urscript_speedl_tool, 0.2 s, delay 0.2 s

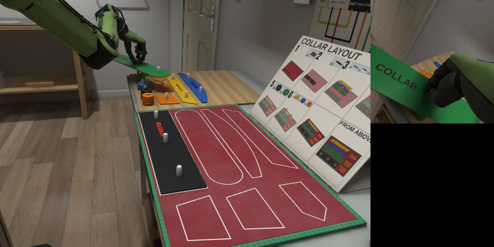R -197 297 1160, 8 99 7, 76 -10 64, 3, tips 15 37 125, 24 53 126, 6 56 126, -10 42 57. Base. Camera 397, 2 45 89, 100 -3 0

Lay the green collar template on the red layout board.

speedl(in_tool([-0.013, -0.003, -0.011, 0.00, 0.00, 0.00]), a=5)
rq_move(255)
set_thumb([0.000, 0.000, 0.000])
set_index([0.000, 0.000, 0.000])
set_middle([0.000, 0.000, 0.000])
set_ring([0.000, 0.000, 0.000])
set_base([-0.173, 0.004, -0.23])
